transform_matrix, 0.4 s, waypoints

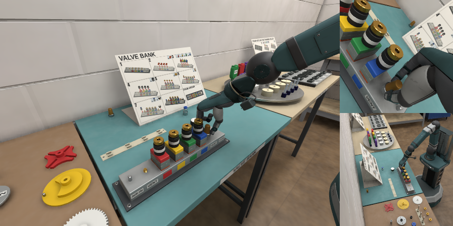R 507 -15 63, 0 0 -100, 100 -6 0, 7, tips 14 31 125, 15 62 125, 7 45 69. Base. Camera 405 422 360, 43 -77 -47, -88 -48 -2
matrix: 0.065 0.998 0.001 0.507 0.998 -0.065 -0.002 -0.015 -0.002 0.001 -1.000 0.063; gripper: 0.007; thumb: 0.014 0.031 0.125; index: 0.015 0.062 0.125; middle: 0.007 0.045 0.069
base: 0.000 0.000 0.000

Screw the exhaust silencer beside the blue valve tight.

matrix: 0.066 0.998 0.000 0.507 0.998 -0.066 -0.003 -0.015 -0.003 0.001 -1.000 0.063; gripper: 0.011; thumb: 0.008 0.029 0.125; index: 0.023 0.065 0.125; middle: 0.006 0.045 0.068
